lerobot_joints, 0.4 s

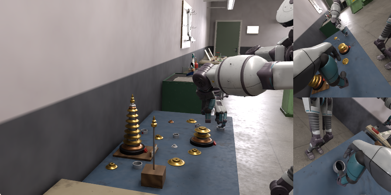R joints 108 73 -121 114 120 -50 -93, 443 -305 38, -1 4 -100, -34 94 4, 35, tips 21 20 140, 23 97 142, 9 54 93. L joints 110 83 -96 122 117 -58 -56, 506 310 243, 0 -3 -100, -11 99 -3, 30, tips 24 -23 134, 24 -93 136, 9 -55 93. Torso joints 481. Base. Camera 452 1531 603, 26 -94 -21, -96 -27 1
{"right_j1.pos": 108.5, "right_j2.pos": 73.3, "right_j3.pos": -121.5, "right_j4.pos": 114.5, "right_j5.pos": 120.0, "right_j6.pos": -49.5, "right_j7.pos": -92.9, "right_grip.pos": 29, "right_thumb_x.pos": 21.1, "right_thumb_y.pos": 20.1, "right_thumb_z.pos": 140.0, "right_index_x.pos": 23.1, "right_index_y.pos": 96.7, "right_index_z.pos": 141.7, "right_middle_x.pos": 8.6, "right_middle_y.pos": 54.2, "right_middle_z.pos": 92.6, "left_j1.pos": 110.1, "left_j2.pos": 83.0, "left_j3.pos": -95.7, "left_j4.pos": 121.8, "left_j5.pos": 116.9, "left_j6.pos": -57.9, "left_j7.pos": -55.9, "left_grip.pos": 25, "left_thumb_x.pos": 24.4, "left_thumb_y.pos": -23.3, "left_thumb_z.pos": 134.5, "left_index_x.pos": 24.2, "left_index_y.pos": -93.0, "left_index_z.pos": 136.2, "left_middle_x.pos": 8.8, "left_middle_y.pos": -54.6, "left_middle_z.pos": 93.1, "t1.pos": 480.9, "forward.pos": 0.0, "left.pos": 0.0, "turn_left.pos": 0.0}

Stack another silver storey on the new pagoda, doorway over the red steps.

{"right_j1.pos": 109.1, "right_j2.pos": 65.2, "right_j3.pos": -121.2, "right_j4.pos": 110.8, "right_j5.pos": 118.4, "right_j6.pos": -65.6, "right_j7.pos": -109.9, "right_grip.pos": 29, "right_thumb_x.pos": 23.2, "right_thumb_y.pos": 20.0, "right_thumb_z.pos": 140.0, "right_index_x.pos": 23.1, "right_index_y.pos": 96.6, "right_index_z.pos": 141.7, "right_middle_x.pos": 8.6, "right_middle_y.pos": 54.2, "right_middle_z.pos": 92.7, "left_j1.pos": 110.0, "left_j2.pos": 83.1, "left_j3.pos": -95.8, "left_j4.pos": 121.8, "left_j5.pos": 116.9, "left_j6.pos": -57.8, "left_j7.pos": -55.9, "left_grip.pos": 26, "left_thumb_x.pos": 23.7, "left_thumb_y.pos": -23.2, "left_thumb_z.pos": 134.7, "left_index_x.pos": 24.1, "left_index_y.pos": -93.6, "left_index_z.pos": 136.1, "left_middle_x.pos": 8.8, "left_middle_y.pos": -54.7, "left_middle_z.pos": 93.2, "t1.pos": 481.1, "forward.pos": 0.1, "left.pos": 0.1, "turn_left.pos": 0.0}
